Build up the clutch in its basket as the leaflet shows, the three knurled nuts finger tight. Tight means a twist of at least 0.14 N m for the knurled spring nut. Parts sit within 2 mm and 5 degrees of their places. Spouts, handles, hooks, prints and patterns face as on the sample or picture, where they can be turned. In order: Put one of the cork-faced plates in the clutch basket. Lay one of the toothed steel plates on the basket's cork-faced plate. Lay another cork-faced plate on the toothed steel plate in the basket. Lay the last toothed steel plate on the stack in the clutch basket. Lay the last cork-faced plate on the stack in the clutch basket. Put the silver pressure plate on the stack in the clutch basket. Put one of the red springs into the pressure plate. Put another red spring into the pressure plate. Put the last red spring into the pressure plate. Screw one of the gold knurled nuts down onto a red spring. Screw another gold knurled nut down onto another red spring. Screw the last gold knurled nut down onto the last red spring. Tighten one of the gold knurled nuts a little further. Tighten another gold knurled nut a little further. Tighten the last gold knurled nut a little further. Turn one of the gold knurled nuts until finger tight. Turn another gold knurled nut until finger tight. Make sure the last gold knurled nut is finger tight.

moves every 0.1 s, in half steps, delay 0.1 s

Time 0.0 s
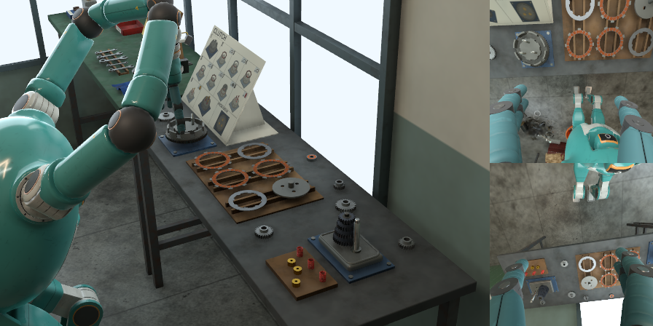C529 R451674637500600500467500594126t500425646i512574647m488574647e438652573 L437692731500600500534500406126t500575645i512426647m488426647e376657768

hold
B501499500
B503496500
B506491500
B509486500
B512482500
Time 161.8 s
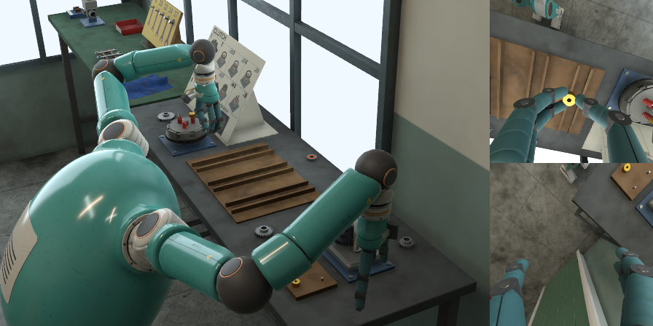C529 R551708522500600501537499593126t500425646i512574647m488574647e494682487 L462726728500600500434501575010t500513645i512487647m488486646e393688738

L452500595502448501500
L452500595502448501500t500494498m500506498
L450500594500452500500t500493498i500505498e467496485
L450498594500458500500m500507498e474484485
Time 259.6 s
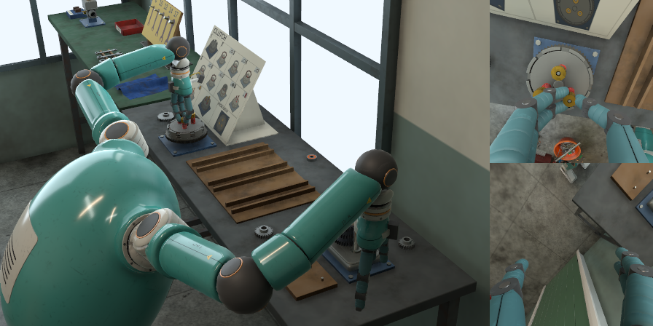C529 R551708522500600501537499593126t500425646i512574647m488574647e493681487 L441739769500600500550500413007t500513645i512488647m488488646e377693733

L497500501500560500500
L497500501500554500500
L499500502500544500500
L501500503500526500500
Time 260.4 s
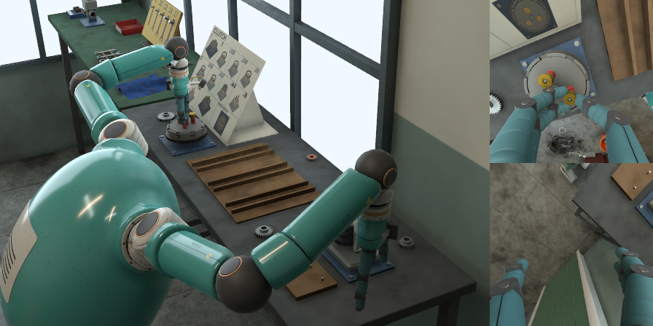C529 R551708522500600501537499593126t500425646i512574647m488574647e493681486 L440739769500600500504500400006t500513645i512487647m488492645e377694733

L502500501500536500500e502506501
L503498502500546500500
L503498502500550500500i500523489m500509495
L503498502500546500500
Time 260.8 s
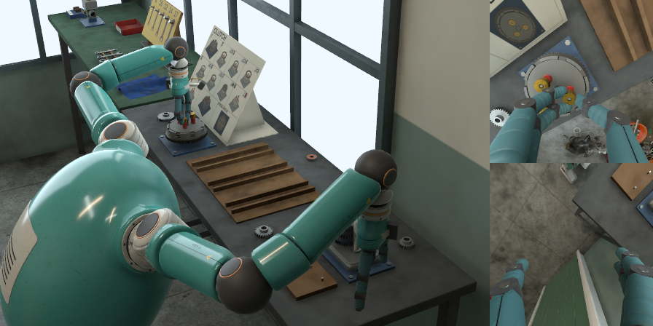C529 R551708522500600501537499593126t500425646i512574647m488574647e494682487 L440739769500600500478500403005t500512645i512486647m488495644e377695733

L504498500501538498500m500506497
L506498501501522498500
hold
L507498500500502500500i500526488m500503498
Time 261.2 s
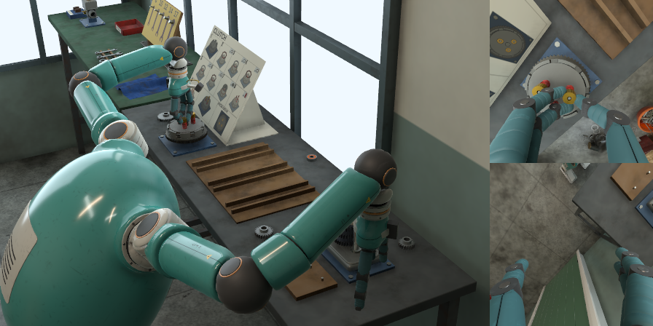C529 R551708522500600501537499593126t500425646i512574647m488574647e494681487 L440739770500600500457500410004t500512645i512485647m488497643e376694733

hold
Lt500482491i500520492m500502499
Lt500494498i500507498m500501500
Lt500501500i500499500m500499500
Lt500502500i500498500m500498500
Lt500503500i500497500m500497500
Lt500503500i500496500m500495500
Lt500506500i500496499m500487502
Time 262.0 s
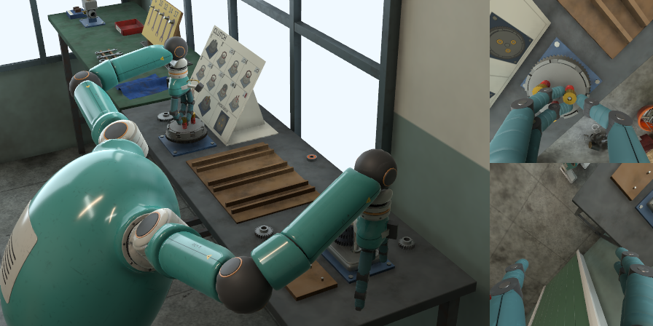C529 R551708522500600501537499593126t500425646i512574647m488574647e493681487 L440739770500600500456500410011t500516645i512482648m488494644e376694733

Lt500504500i500496499m500484502
Lm500485502
hold
L500500500i500498500m500499501
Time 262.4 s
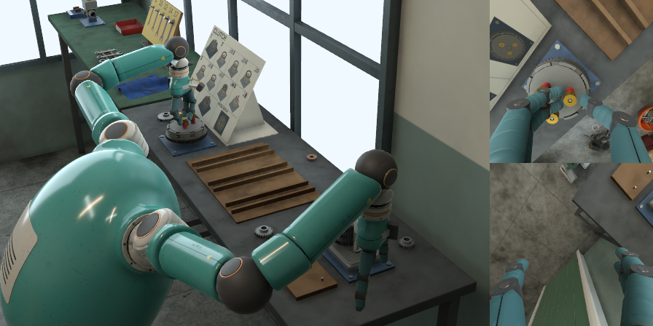C529 R551708522500600501537499593126t500425646i512574647m488574647e493681487 L441739769500600500456500410024t500520645i512480646m488479646e377694733

L500496500m500503501
L500492500
L500484500i500501500e505502503
L501478503500492500500i500502500e507504504
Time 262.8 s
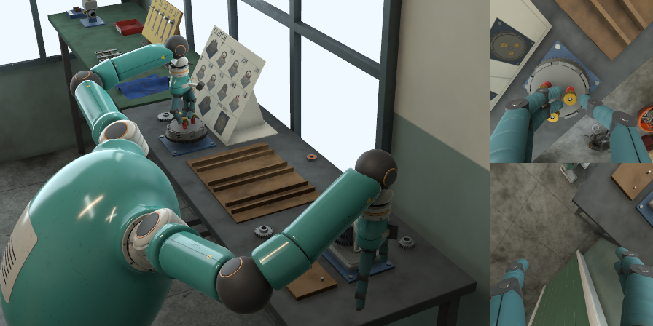C529 R551708522500600501537499593126t500425646i512574647m488574647e494681487 L441737769500600500456500410024t500520645i512478646m488480647e377694733

L507480508500464500500e513496505
L511486513500434500500i500502500e517492507
L513492517500418500500e518494508
L512498519500412500500
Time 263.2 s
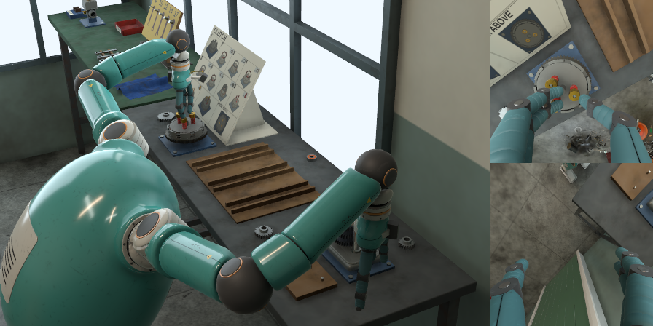C529 R551708522500600501537499593126t500425646i512574647m488574647e493681487 L442733772500600500489500401022t500520645i512480646m488481647e379694734

L512502519500410500500
L515500518500410500500
L515500518500410500500
L513502517500414500500e518498506
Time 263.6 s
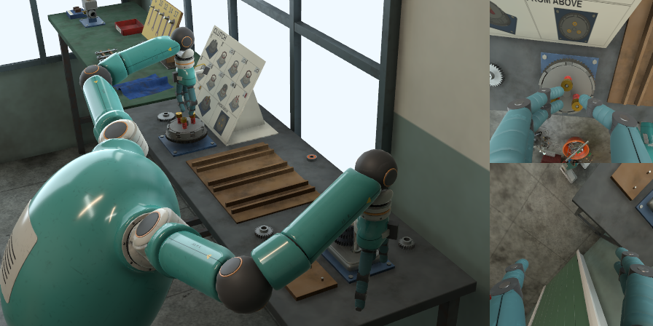C529 R551708522500600501537499593126t500425646i512574647m488574647e493681487 L445733776500600500561500421022t500520645i512481646m488481647e385690736

L513510514501432498500
L509518512501454498500
L503522506500476500500
L502518501
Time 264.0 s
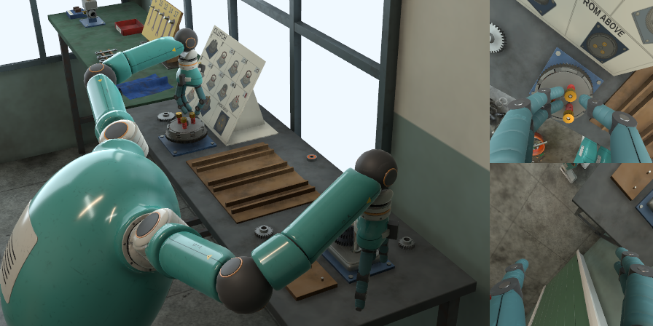C529 R551708522500600501537499593126t500425646i512574647m488574647e493681487 L447737779500600500586500449022t500520645i512481646m488481647e387690736

L500510500
hold
hold
L500502500t500496500i500504500m500505500
L500504500500502500500t500495500m500506500
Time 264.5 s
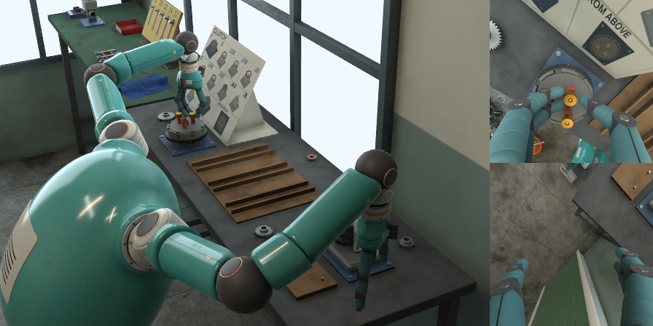C529 R551708522500600501537499593126t500425646i512574647m488574647e493681487 L447738779500600500586500449022t500520645i512481646m488481647e387690736

L501504498t500495500i500504500m500506500
L501502498500502500500t500495500i500504500m500506500
L500502500500504500500t500501500i500504500m500501499
L500502500500504500500t500501500i500505500
